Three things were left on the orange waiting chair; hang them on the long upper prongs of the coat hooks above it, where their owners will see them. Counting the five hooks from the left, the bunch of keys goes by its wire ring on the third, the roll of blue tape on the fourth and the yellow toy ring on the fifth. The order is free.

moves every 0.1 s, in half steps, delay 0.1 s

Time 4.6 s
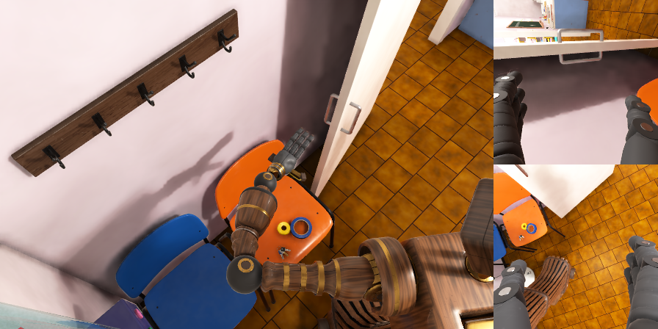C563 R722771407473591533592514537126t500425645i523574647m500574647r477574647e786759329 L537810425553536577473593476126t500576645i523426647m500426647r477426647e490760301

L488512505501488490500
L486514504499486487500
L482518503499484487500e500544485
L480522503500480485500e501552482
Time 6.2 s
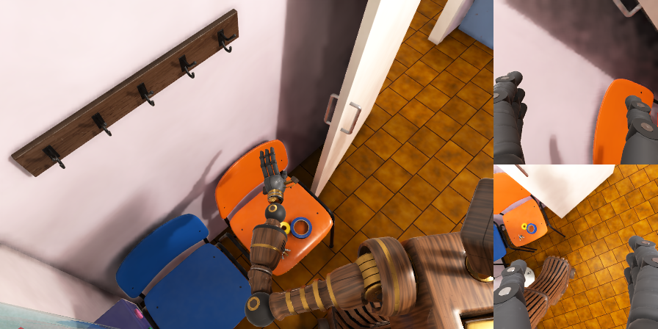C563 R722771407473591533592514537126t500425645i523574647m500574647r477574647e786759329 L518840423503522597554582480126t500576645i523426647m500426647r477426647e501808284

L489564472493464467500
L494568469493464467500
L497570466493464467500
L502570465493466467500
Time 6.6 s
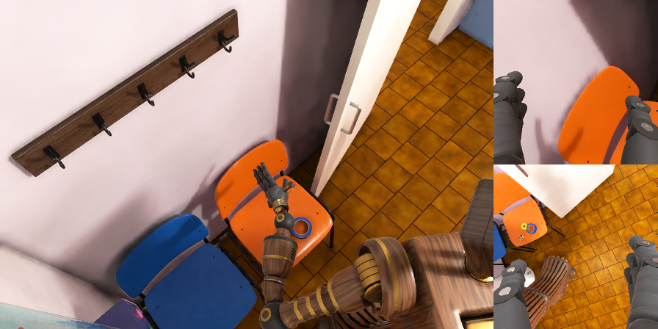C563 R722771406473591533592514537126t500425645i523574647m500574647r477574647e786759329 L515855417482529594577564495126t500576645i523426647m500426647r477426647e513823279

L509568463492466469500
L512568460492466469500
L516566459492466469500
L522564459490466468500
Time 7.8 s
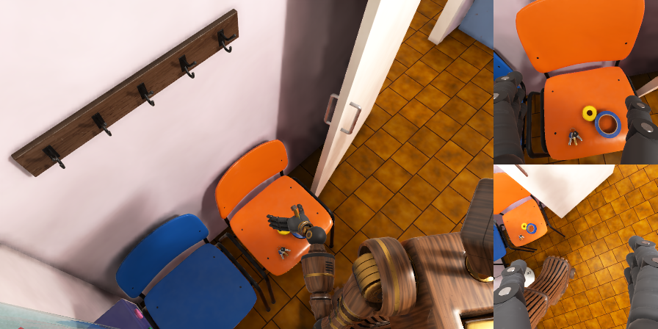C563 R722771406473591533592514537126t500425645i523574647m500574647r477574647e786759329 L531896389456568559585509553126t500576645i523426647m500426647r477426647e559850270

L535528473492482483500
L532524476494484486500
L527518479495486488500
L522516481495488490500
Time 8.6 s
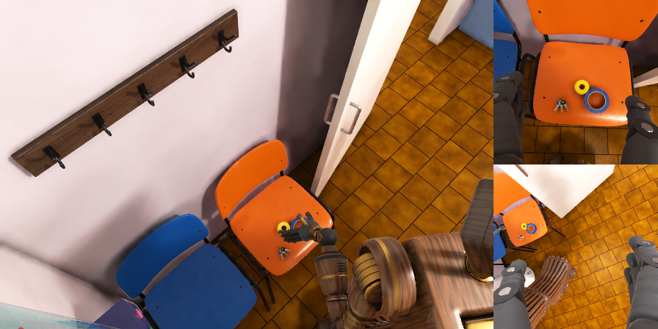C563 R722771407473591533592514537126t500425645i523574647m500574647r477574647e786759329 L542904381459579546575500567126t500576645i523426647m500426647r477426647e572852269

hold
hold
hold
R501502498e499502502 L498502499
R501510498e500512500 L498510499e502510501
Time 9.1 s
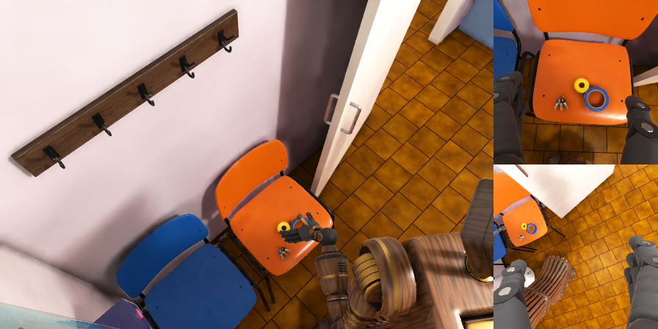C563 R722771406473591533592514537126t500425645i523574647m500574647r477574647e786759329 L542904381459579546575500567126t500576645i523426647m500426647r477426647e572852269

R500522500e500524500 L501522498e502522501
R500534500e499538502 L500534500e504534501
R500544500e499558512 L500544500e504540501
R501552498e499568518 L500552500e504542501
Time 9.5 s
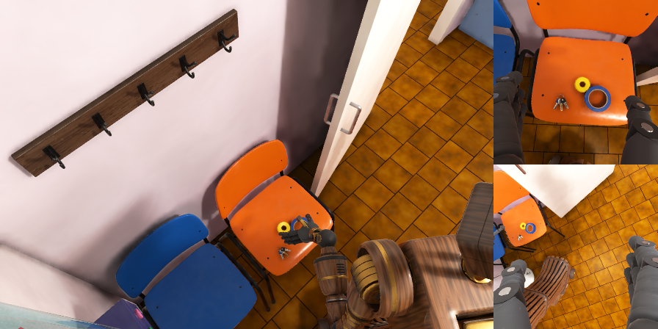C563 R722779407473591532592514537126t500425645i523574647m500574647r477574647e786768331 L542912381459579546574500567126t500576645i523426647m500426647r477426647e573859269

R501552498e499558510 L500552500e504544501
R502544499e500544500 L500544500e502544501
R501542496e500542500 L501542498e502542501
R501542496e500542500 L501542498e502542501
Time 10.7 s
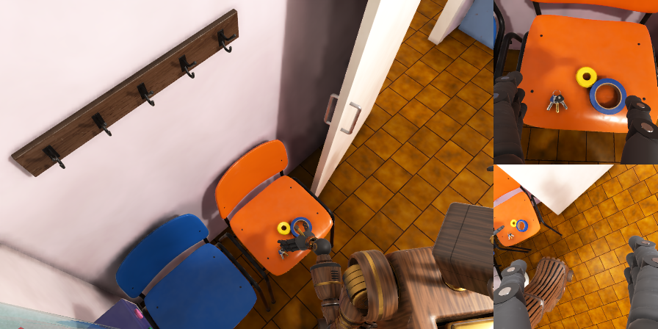C563 R722809407473591532592514537126t500425645i523574647m500574647r477574647e786798331 L542942381459579546574500567126t500576645i523426647m500426647r477426647e573889269

R501510498e501498488 L500510500e500516500
hold
hold
hold
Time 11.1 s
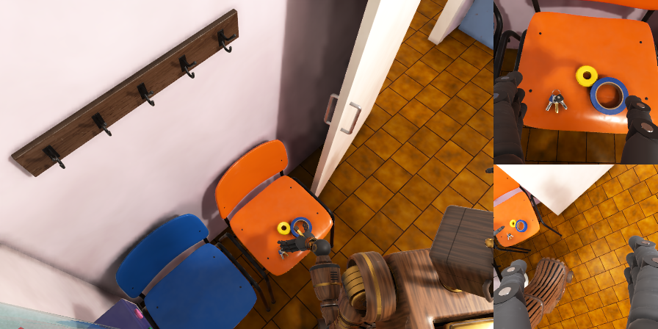C563 R722810406473591533592514537126t500425645i523574647m500574647r477574647e786798329 L542943381459579546575500567126t500576645i523426647m500426647r477426647e572891269

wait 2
Li500497499r500497499
Li500488494r500488494
Li500482490r500482490
Li500481489r500481489
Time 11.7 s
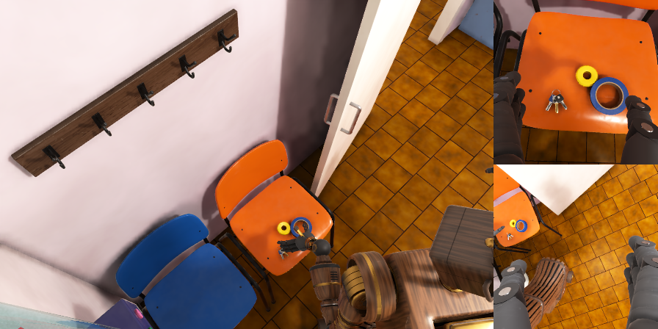C563 R722810406473591533592514537126t500425645i523574647m500574647r477574647e786798329 L542943381459579546575500567126t500576645i523422645m500426647r477422645e573891269

Li500486491r500486491
Li500489492r500489492
Li500492494r500492494
hold
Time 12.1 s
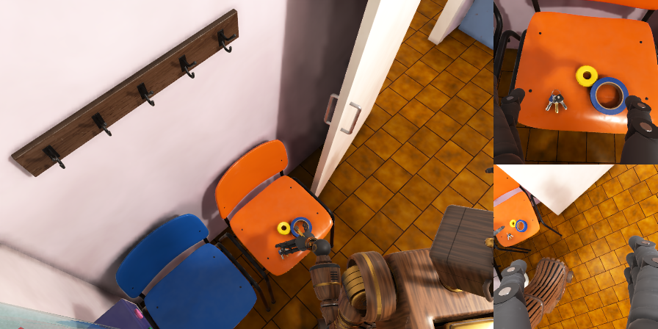C563 R722810406473591533592514537126t500425645i523574647m500574647r477574647e786798329 L542943381459579546575500567126t500576645i523402633m500426647r477402633e573891269

hold
L506506508
L513516518502502501500
L522528533504504501500
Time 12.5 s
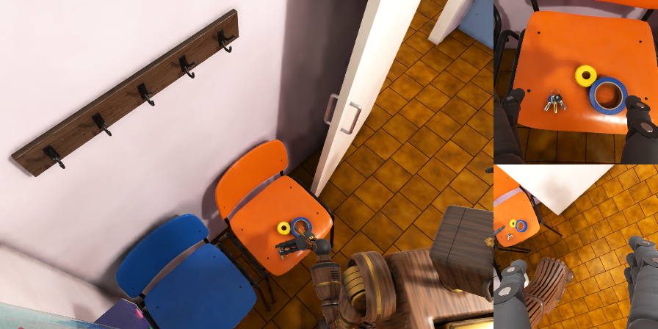C563 R722810406473591533592514537126t500425645i523574647m500574647r477574647e786798329 L543944382459579546575500567126t500576645i523399630m500426647r477398630e573891270

L530540546506504502500
L536548556506506502500
L540554564506508502500
L540560564506506502500
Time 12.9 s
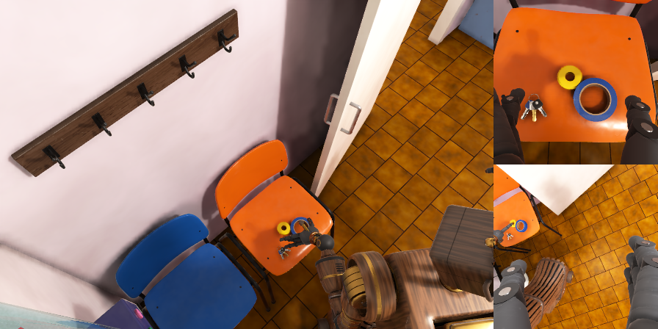C563 R722810406473591533592514537126t500425645i523574647m500574647r477574647e786798329 L551956395460576551578498563126t500576645i523399630m500426647r477399630e585895282

L536564556506506502500
L525566536
L514566517502502499500
L505554506
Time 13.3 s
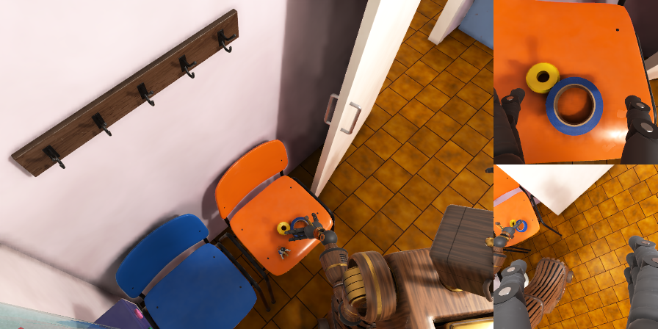C563 R722810407473591533592514537126t500425645i523574647m500574647r477574647e786798329 L557968404461574554579497561126t500576645i523399630m500426647r477399630e588896291

L500536500
L499518498
hold
L500500500
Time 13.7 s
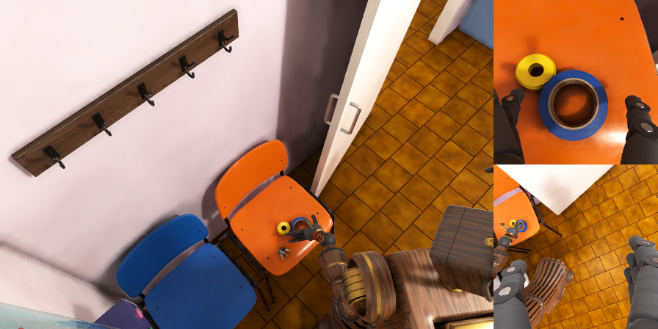C563 R722810407473591533592514537126t500425645i523574647m500574647r477574647e786798329 L557975404462574555580496560126t500576645i523399630m500426647r477399630e587896295

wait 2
L500510500
L501526498499500502500
L501534498
L501534498
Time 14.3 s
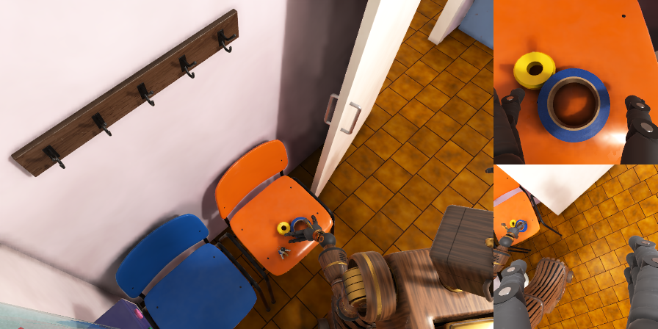C563 R722810406473591533592514537126t500425645i523574647m500574647r477574647e786798329 L557979404461574555580497560126t500576645i523399630m500426647r477399630e587897297

L500530500
L500524500
L501516498
hold
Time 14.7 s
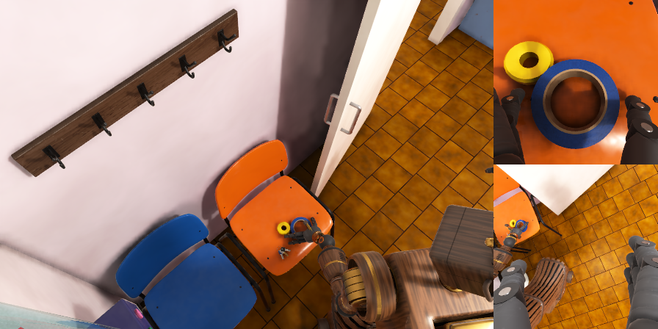C563 R722810407473591533592514537126t500425645i523574647m500574647r477574647e786798329 L557985404461574555580497560126t500576645i523399630m500426647r477399630e586897300

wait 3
Lt500495500m500505500
hold
Lt500496500m500505500
Lt500496500m500504500
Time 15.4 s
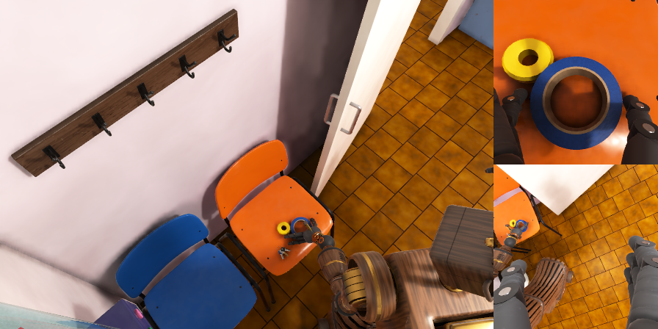C563 R722810407473591533592514537126t500425645i523574647m500574647r477574647e786798329 L557986404461574555580497560124t500572645i523399630m500430647r477399630e586897300

Lt500496500m500504500
Lm500504500
Lt500497500m500504500
Lm500504500
Lt500497500m500504500
Lm500504500
Lt500499500m500499500
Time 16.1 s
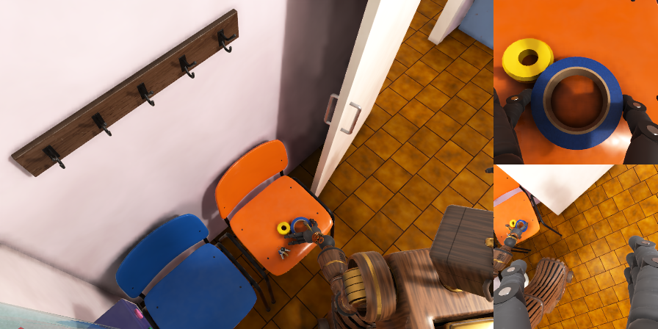C563 R722810407473591533592514537126t500425645i523574647m500574647r477574647e786798329 L557986404461574555580497560109t500565645i523399630m500439647r477399630e586897300

Lt500494501i500500499m500510501r500500499
Lt500486502i500503502m500523501r500503502
Lt500479502i500506505m500534500r500506505
Lt500479502i500506504r500506504
Lt500476501i500504503m500534499r500504503
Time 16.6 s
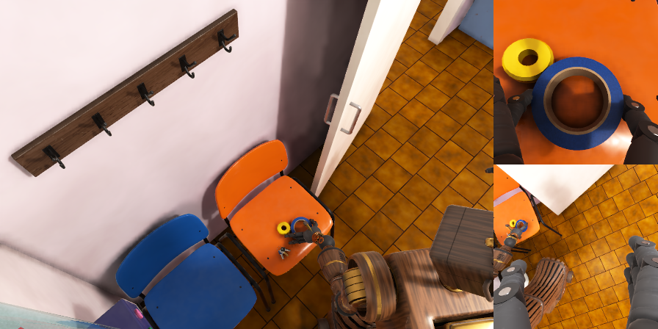C563 R722810406473591533592514537126t500425645i523574647m500574647r477574647e786798329 L557986404461574555580497560104t500564646i523406636m500442647r477406636e586897300

Li500503502r500503502
Lr500502502
hold
L499492502i500499499r500502502
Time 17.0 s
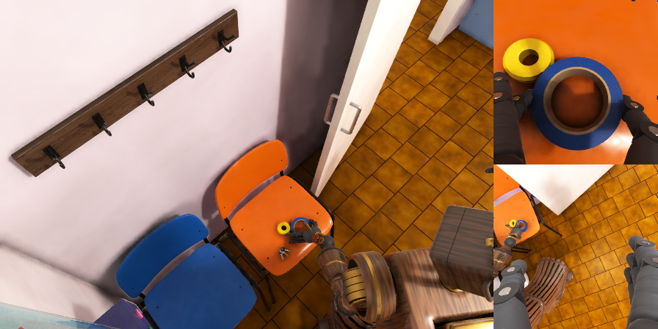C563 R722810406473591533592514537126t500425645i523574647m500574647r477574647e786798329 L557986404461574555580498560104t500563645i523412641m500442647r477409638e586897300

L499476502
L496458501502500501500
L490438505503500503500
L481420509505498506500
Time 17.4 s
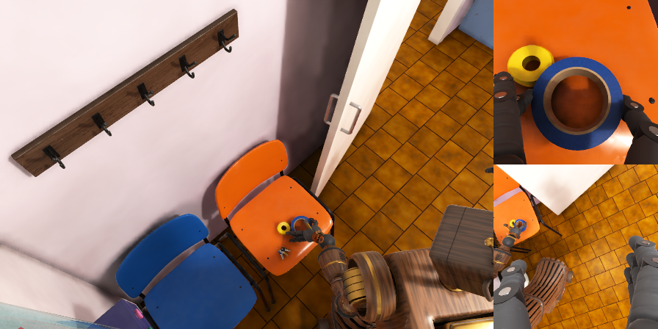C563 R722810407473591533592514537126t500425645i523574647m500574647r477574647e786798329 L557979404461574555580497560104t500563645i523415643m500442647r477412641e587896296

L473410513505496506500
L468406516506496508500
L466404515506496508500
L468402511506496508500
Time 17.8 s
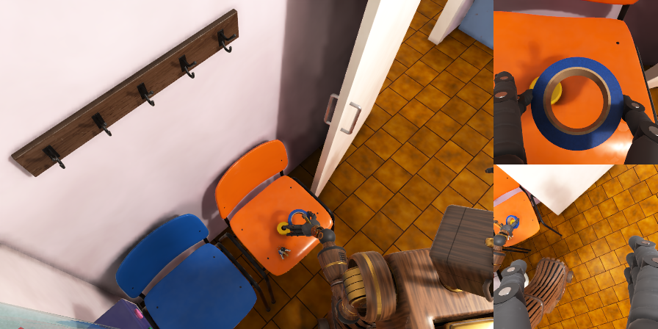C563 R722810407473591533592514537126t500425645i523574647m500574647r477574647e786798329 L551962407457570557579498562104t500563645i523416643m500442647r477412641e586896292

L469400512506496508500
L469402512506496508500
L469402512506496508500
L470402510506498508500
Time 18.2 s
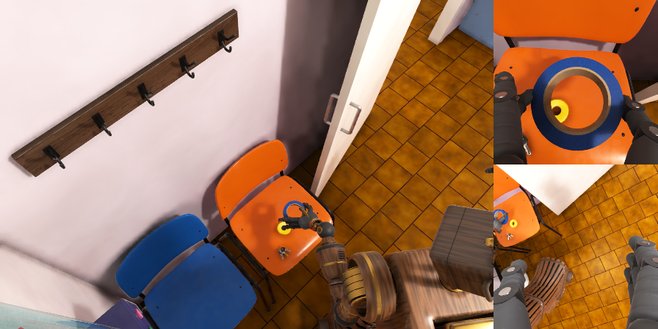C563 R722810406473591533592514537126t500425645i523574647m500574647r477574647e786798329 L544937410451564559577500564104t500563645i523416643m500442647r477412641e583896291

L470402510504498507500
L470402510504496507500
L470402510504496507500
L470402510504496507500
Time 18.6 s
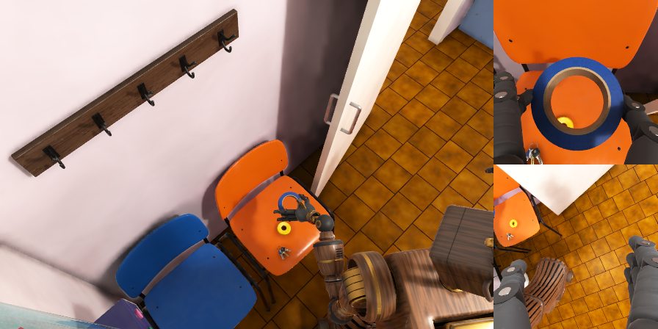C563 R722810406473591533592514537126t500425645i523574647m500574647r477574647e786798329 L537915412446559560575502566104t500563645i523416643m500442647r477412641e577897295

L470400510506498508500
L470400510506498508500
L470402510504496507500
L470402510504496507500
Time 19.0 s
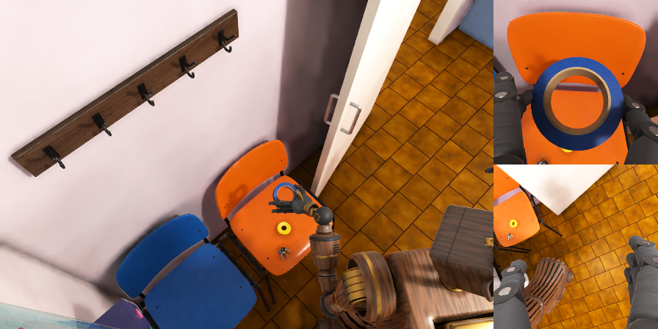C563 R722810406473591533592514537126t500425645i523574647m500574647r477574647e786798329 L530893415442554561574504567104t500563645i523416643m500442647r477412641e567896302

L470402510506498508500
L471402508506498508500
L471400508506496508500
L473400509506496508500
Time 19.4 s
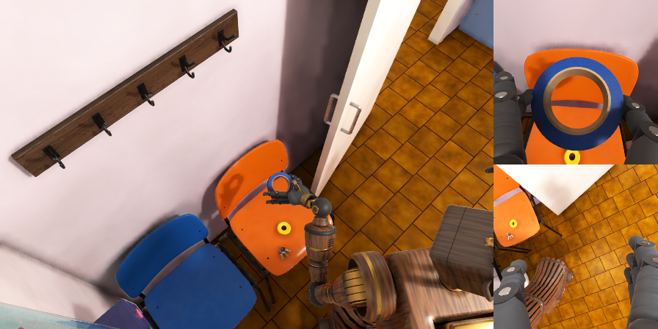C563 R722810407473591533592514537126t500425645i523574647m500574647r477574647e786798329 L524874417438548562572505569104t500563645i523416643m500442647r477412641e558894310

L473402509506498508500
L471402508506498508500
L469400506506498508500
L472400504506498508500
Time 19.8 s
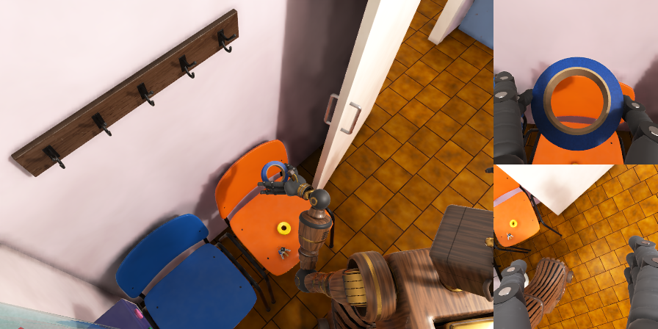C563 R722810407473591533592514537126t500425645i523574647m500574647r477574647e786798329 L518852419434542562571506571104t500563645i523416643m500442647r477412641e546888322

L472402504508498509500
L472402502508498509500
L473400501506496508500
L473400501506498508500
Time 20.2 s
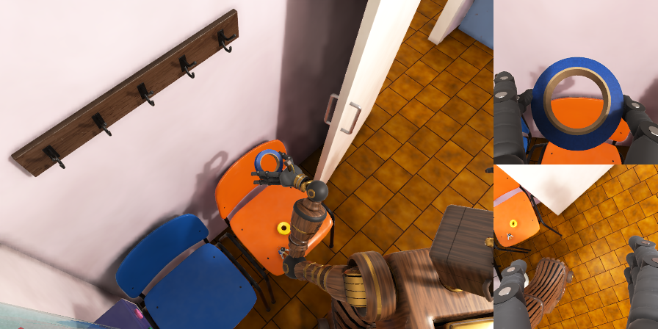C563 R722810407473591533592514537126t500425645i523574647m500574647r477574647e786798329 L511827420430533563569507572104t500563645i523416643m500442647r477412641e532874336

L473400499506498508500
L474400497506498508500
L474400495506498508500
L474400495507498506500
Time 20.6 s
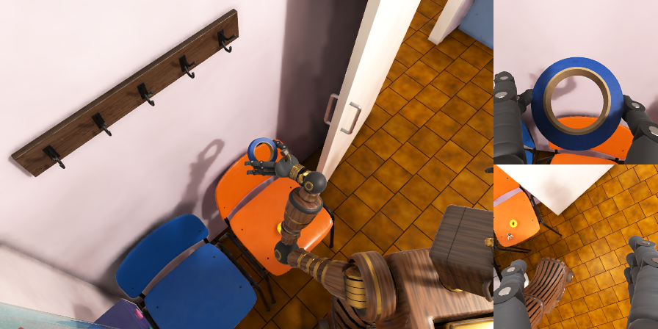C563 R722810407473591533592514537126t500425645i523574647m500574647r477574647e786798329 L504804419427527563567508574104t500563645i523416643m500442647r477412641e525861346

L475398493507500506500
L474400490504500507500
L474400488505498506500
L474400488507498506500
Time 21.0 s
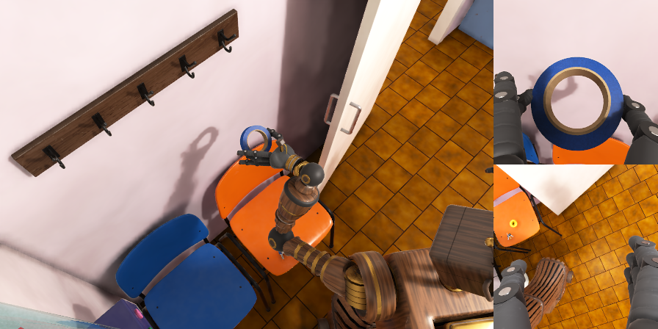C563 R722810407473591533592514537126t500425645i523574647m500574647r477574647e786798329 L498782418426521564566508574104t500563645i523416643m500442647r477412641e521847355

L476400489507500506500
L475400486505500506500
L475402485505502506500
L473402484507502504500
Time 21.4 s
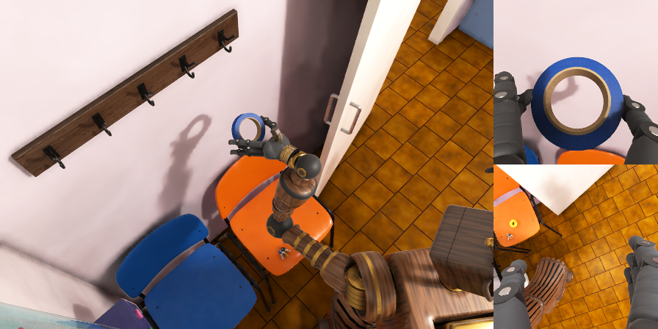C563 R722810407473591533592514537126t500425645i523574647m500574647r477574647e786798329 L493762416425516564566508575104t500563645i523416643m500442647r477412641e520835361

L471400483507500504500
L473400484505500504500
L474402482505502506500
L472402482505502506500
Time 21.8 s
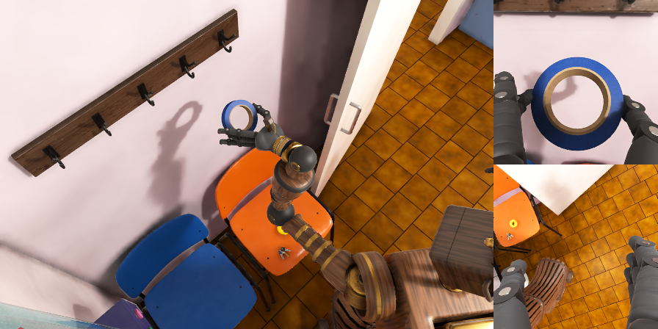C563 R722810407473591533592514537126t500425645i523574647m500574647r477574647e786798329 L486737412426511566567506574104t500563645i523416643m500442647r477412641e521814368

L468402480507502504500
L469404479507502504500
L469404479507502504500
L471404479507504506500
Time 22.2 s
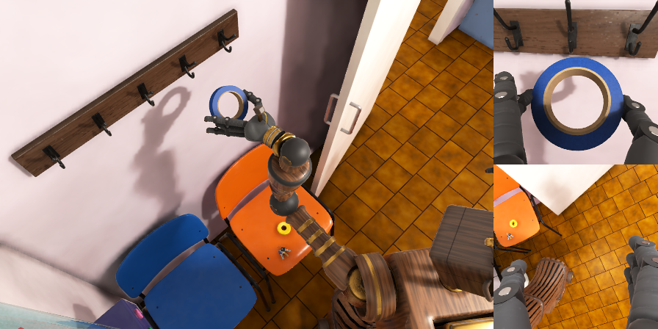C563 R722810407473591533592514537126t500425645i523574647m500574647r477574647e786798329 L480719408426507567568505573104t500563645i523416643m500442647r477412641e522800369

L471404477507504506500
L472408475507502506500
L476416474505502506500
L481432478505502506500
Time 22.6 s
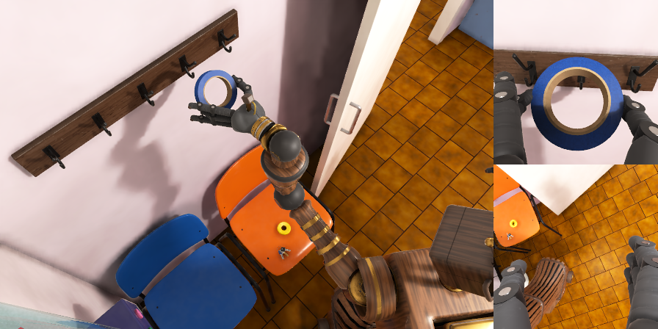C563 R722810407473591533592514537126t500425645i523574647m500574647r477574647e786798329 L473695403428501570570505572104t500563645i523416643m500442647r477412641e526777366

L488452484
L492472491
L497488497502500501500
L498496499
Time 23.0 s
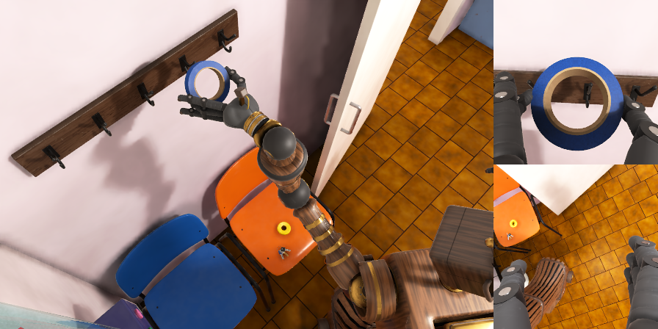C563 R722810406473591533592514537126t500425645i523574647m500574647r477574647e786798329 L470686400429498570570505571104t500563645i523416643m500442647r477412641e528771364

hold
hold
hold
hold
hold
